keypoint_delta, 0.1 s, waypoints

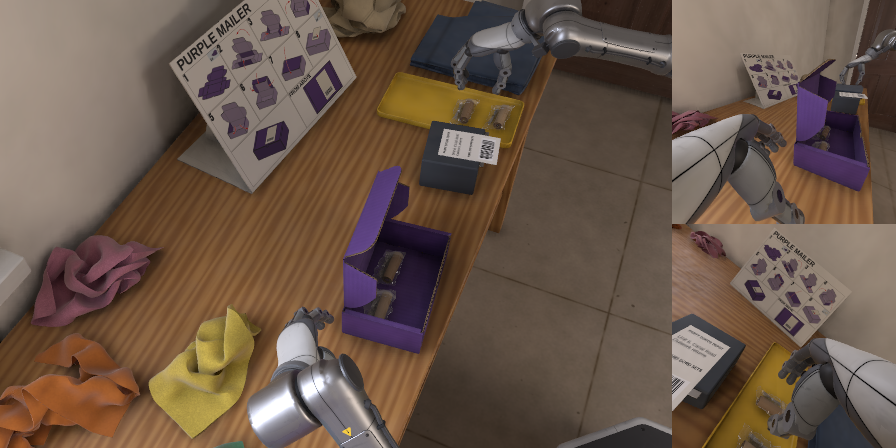R 290 941 1152, -1 100 -1, -93 -1 36, 53, tips 13 16 134, 25 86 136, 7 85 135, -11 86 131. L -5 969 551, 48 81 33, 43 11 -90, 89, tips 10 2 134, 25 -103 135, 6 -104 135, -12 -104 131. Base. Camera 1832, -1 77 64, 100 1 0

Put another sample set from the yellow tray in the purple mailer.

R505501534506500499498501503t500500500i500500500m499500500r500500500 L500500500498500504501501496t500499500i500500500m500500500r500500500 B501500500
